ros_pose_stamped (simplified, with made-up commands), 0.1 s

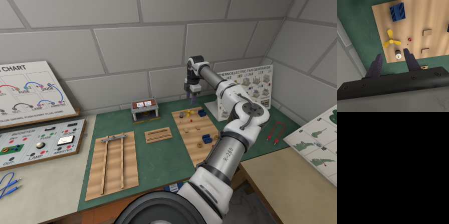R 823 -235 123, 0 0 -100, -98 -18 0, 52. Base. Camera 252 -12 588, 72 -11 -69, -15 -99 0
pose: {position: {x: 0.8230, y: -0.2348, z: 0.1231}, orientation: {x: -0.767, y: 0.642, z: 0.000, w: 0.001}}
gripper: {position: 0.0522}
base: {forward: 0.0000, left: 0.0000, turn_left: 0.000}

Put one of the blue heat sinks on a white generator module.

pose: {position: {x: 0.8133, y: -0.2849, z: 0.1041}, orientation: {x: -0.771, y: 0.637, z: 0.000, w: -0.001}}
